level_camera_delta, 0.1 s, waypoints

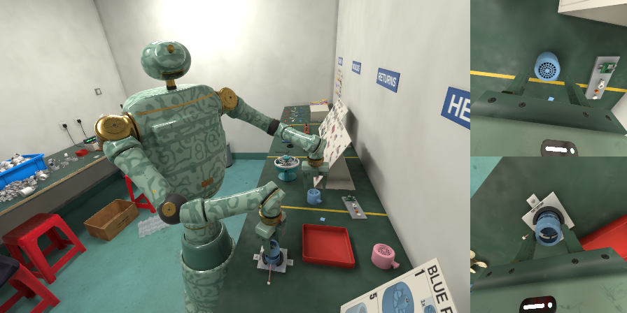R 49 595 528, -2 100 2, 65 0 76, 50. L 295 585 833, 1 100 0, 93 -1 -36, 69. Base. Camera 669, -6 42 91, 99 13 0

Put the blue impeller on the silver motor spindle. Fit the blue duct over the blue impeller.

R500511500500500500499 L500499501 B500500500
